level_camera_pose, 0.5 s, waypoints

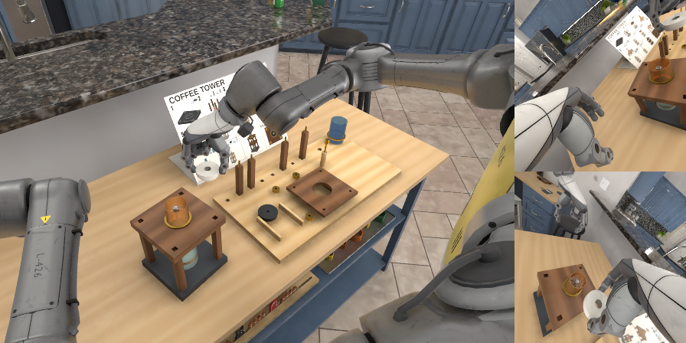R -104 537 635, 1 100 0, -99 1 13, 33, tips 13 14 134, 17 78 135, 7 49 68, -11 46 60. L -347 574 450, 0 100 0, 28 0 -96, 60, tips 12 -13 134, 26 -89 135, 7 -89 135, -11 -44 71. Base. Camera 836, 2 65 76, 100 -2 0
R474634409501600500401501513033t500500500i500500500m500500500r500500500 L413643362500600500528500404060t500500500i500500500m500500500r500500500 B500500500

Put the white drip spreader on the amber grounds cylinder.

R457638397500600499400500496018t502518498i502482496r500499501 L413643362500600500529500404060t500501500i500499500
